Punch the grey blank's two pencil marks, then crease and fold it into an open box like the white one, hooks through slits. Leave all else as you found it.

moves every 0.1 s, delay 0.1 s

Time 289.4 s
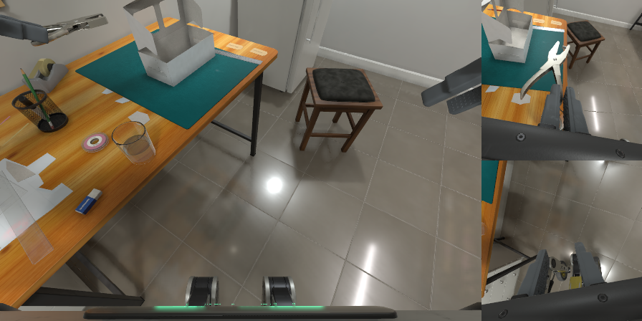C555 R565543304473591532596528500036e630520241 L424535335553555565578500437007e370525235 E500554

hold
hold
B501500501
B507500507
B517500518
B528501530
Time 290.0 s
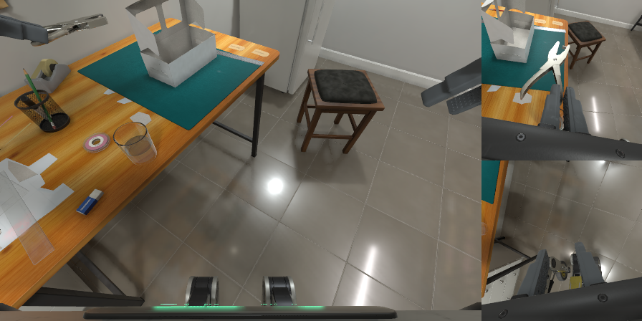C555 R565543304473591532596529500036e630521242 L424535335552554565578500437007e370525235 E500554

R499501502 L499501501 B539502542
B548502552
B555502559
R500500501 B560503565
L499500500 B563504569
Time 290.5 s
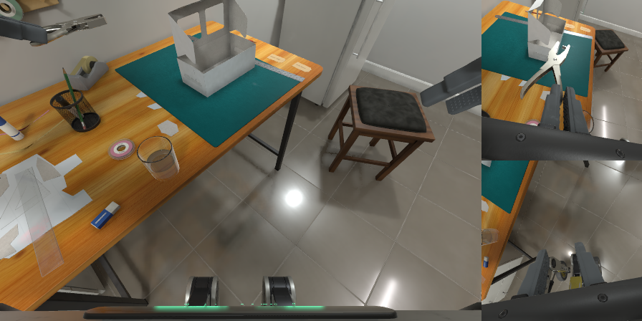C555 R565543304473591532596529500036e629520242 L424535335552555565578500437007e370525235 E500554

B565505571
R499500500 B565505571
B563504568
B558503563
B552503556
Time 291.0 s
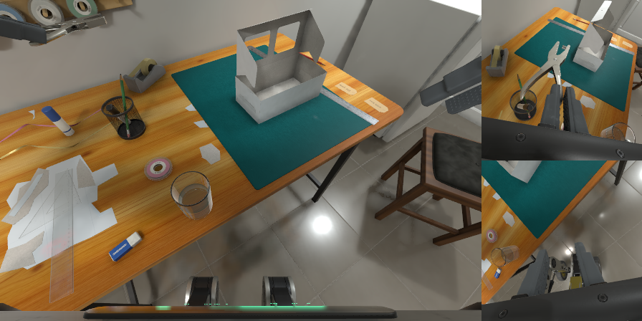C555 R565543304473591531596528500036e630520241 L424535335553555565578500437007e370525234 E500554

B544502548
L500500500 B535502538
B524501527
R501499498 L501499499 B513500515
L502499499
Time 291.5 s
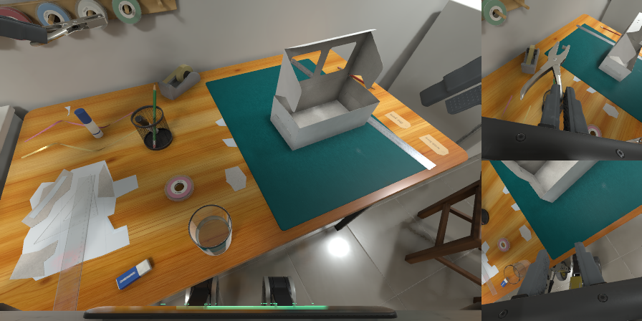C555 R565543304473591531596528500036e630520241 L424535335553555565578500437007e370525234 E500554

hold
hold
L499500500
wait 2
L500500500
R500503500e500503500 L500503500e500503500
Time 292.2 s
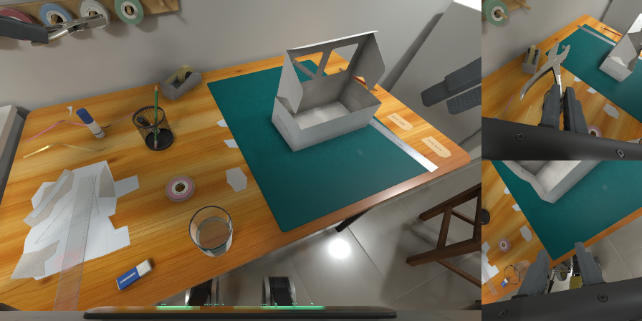C555 R565543304473591532596528500036e630520241 L424535335553555565578500437007e370525235 E500554

R500510500e500510500 L500509500e500510500
R500517500e500517500 L500516500e500517500
R500522500e500521500 L500522500e500521499
R500526500e500523498 L500527500e500522498
R500526500e500523498 L500526500e500521499
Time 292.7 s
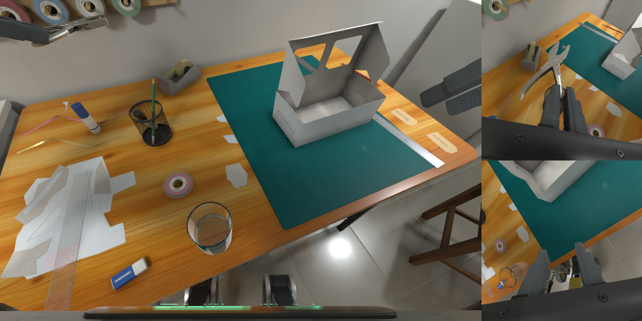C555 R565544304473591531596528500036e630522241 L424536335553555565578500437007e370526234 E500554

R500522500e500522500 L500521500e500521500
R500521500e500522500 L500520500e500521500
R500520500e500521500 L500520500e500521500
R500520500e500521500 L500521500e500521500
R500521500e500521500 L500521500e500522500
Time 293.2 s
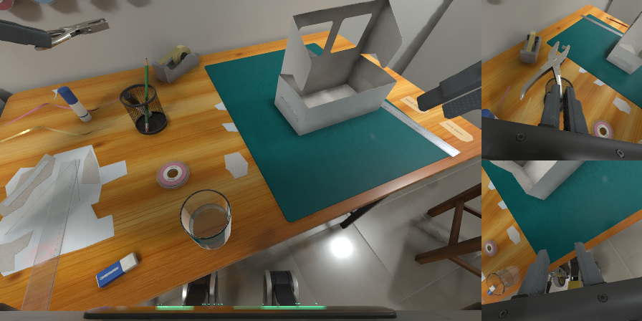C555 R565545304473591532596528500036e630522241 L424537335553555565578500437007e370526234 E500554

R500522500e500522500 L500521500e500522500
R500520500e500521500 L500520500e500522500
R500516500e500519502 L500516500e500521501
R500509500e500513502 L500509500e500515502
hold
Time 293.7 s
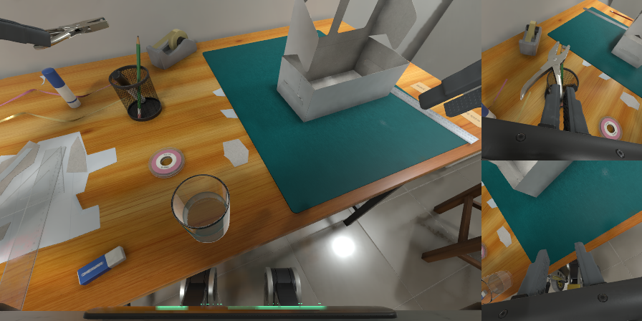C555 R565543304473591532596529500036e630521241 L424535335553555565578500437007e370525235 E500554

hold
hold
hold
hold
L484505516500502500500
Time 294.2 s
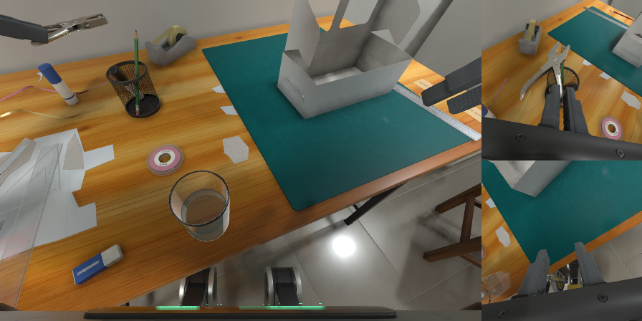C555 R565543304473591532596528500036e630520241 L424535335553555565578500437007e370525235 E500554

L469510532500504500500
L463513538500504500500
L463513537501504500500
L462512538501504500500
L463513538500504500500
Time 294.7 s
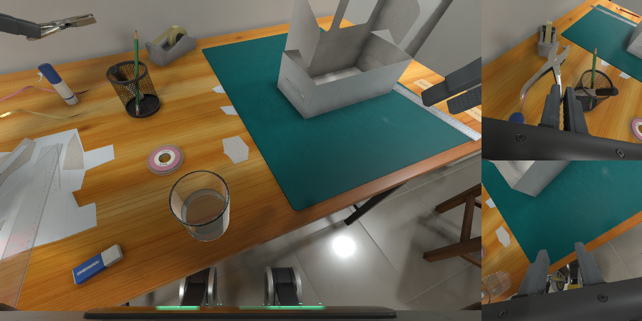C555 R565543304473591532596528500036e630520241 L405541355558554561573500431007e372525250 E500554

L466515534500503500500
L470519530500503500500
L476524524
L483530518501501501500
L488535512
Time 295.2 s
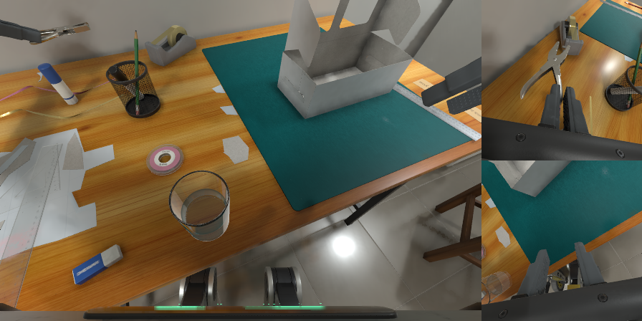C555 R565543304473591532596528500036e630520241 L391553369561554557568500427007e379529269 E500554

L491538509500500500500
L493539507500500500500
L494539506
L495536505
L496530504500501500500
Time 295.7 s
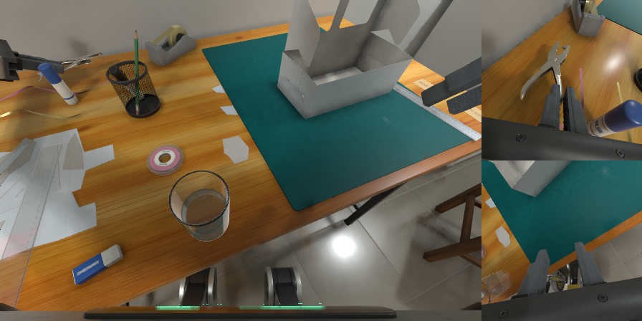C555 R565543304473591532596528500036e630520241 L387574373562554557568500427007e385537277 E500554

L498521502
L499514501500500500505
L499507500
L500502500500500500503
hold
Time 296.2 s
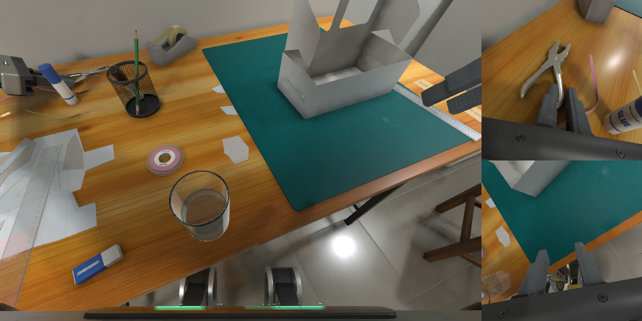C555 R565543304473591532596528500036e630520241 L386581374562554557567500426015e389540281 E500554

L500500500500500500507
hold
hold
hold
L500486500
L500470499
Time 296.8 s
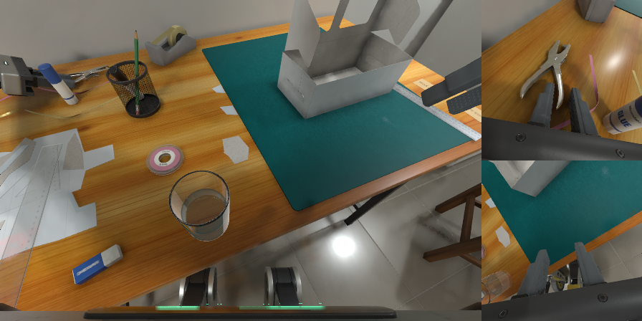C555 R565543304473591532596528500036e630520241 L386580373562554556567500426022e388539281 E500554

L501458497e485478486
L501454497
L501452496
L503453495
L505457489
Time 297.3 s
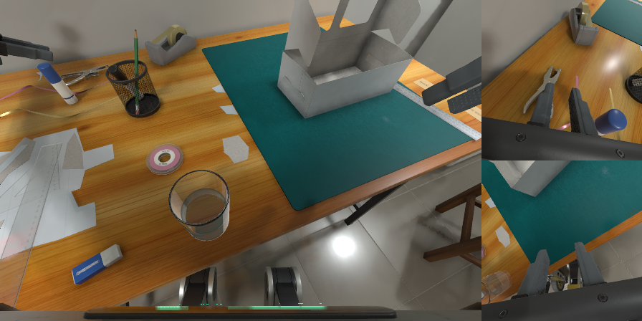C555 R565543304473591531596528500036e630520242 L387556372562554557567500426022e382527275 E500554

L507462483500500500500
R500500500 L510468473
L514473465
L517478458
L519481455
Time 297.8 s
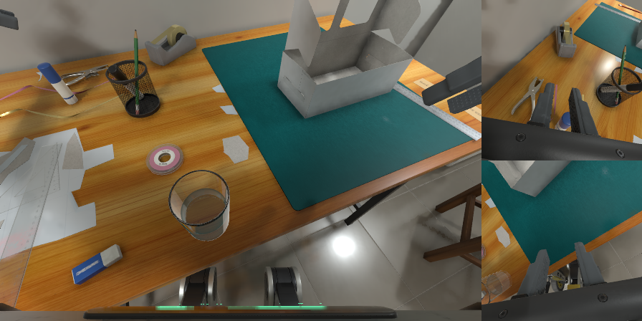C555 R565543304473591532596528500036e630520242 L392538358562554557568500427022e373524255 E500554

L519482454
L518484457
L511490473
L504497491
hold
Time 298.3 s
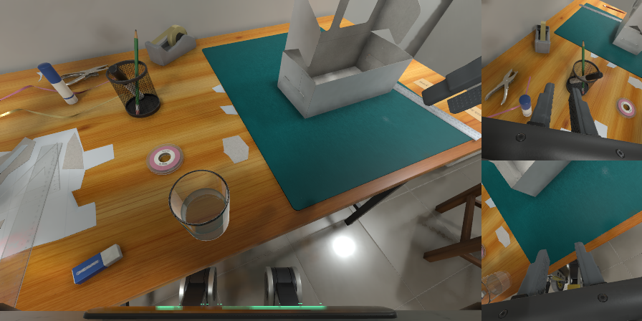C555 R565543304473591532596528500036e630520242 L400530339561554557568500427022e370524239 E500554

hold
hold
hold
hold
hold
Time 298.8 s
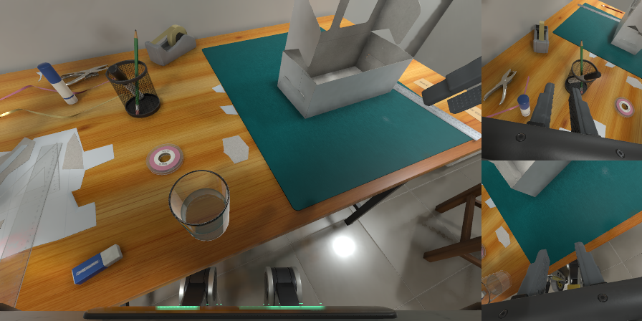C555 R565543304473591532596528500036e630520242 L400530339562554557568500426022e370524239 E500554

hold
hold
hold
hold
hold
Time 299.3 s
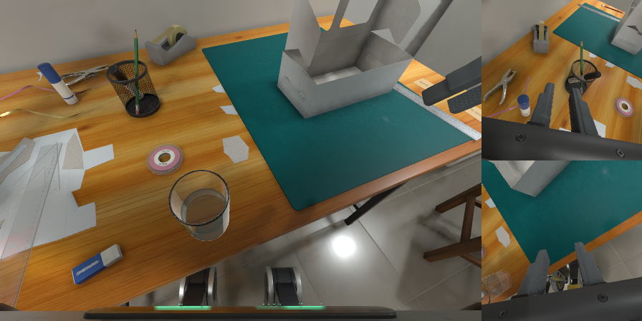C555 R565543304473591532596528500036e630520242 L400530339562554557568500426022e370524240 E500554

done
